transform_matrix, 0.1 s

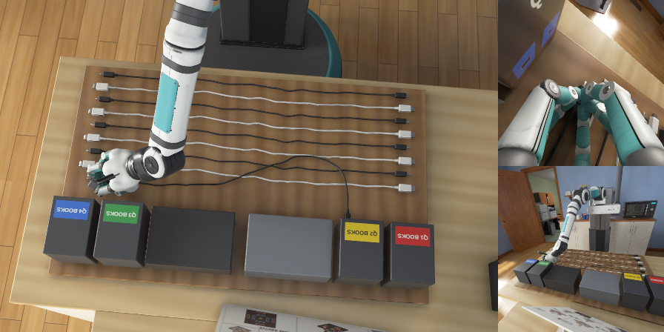R 674 -356 32, 0 -72 -70, -95 23 -23, 6, tips 0 -11 143, 9 -4 143, 5 7 143, -5 14 145, -12 -8 145. Base. Camera 1075 31 1412, -31 -2 -95, -7 100 0
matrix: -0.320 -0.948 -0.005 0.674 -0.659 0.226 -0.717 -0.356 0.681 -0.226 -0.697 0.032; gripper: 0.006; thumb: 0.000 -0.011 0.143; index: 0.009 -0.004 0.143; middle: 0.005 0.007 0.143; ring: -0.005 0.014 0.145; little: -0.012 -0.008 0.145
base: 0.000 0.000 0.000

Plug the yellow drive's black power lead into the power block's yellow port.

matrix: -0.320 -0.948 -0.004 0.674 -0.659 0.225 -0.718 -0.356 0.681 -0.227 -0.696 0.033; gripper: 0.000; thumb: 0.000 -0.002 0.138; index: -0.003 0.002 0.134; middle: -0.003 -0.004 0.134; ring: 0.002 -0.004 0.134; little: 0.004 0.002 0.133
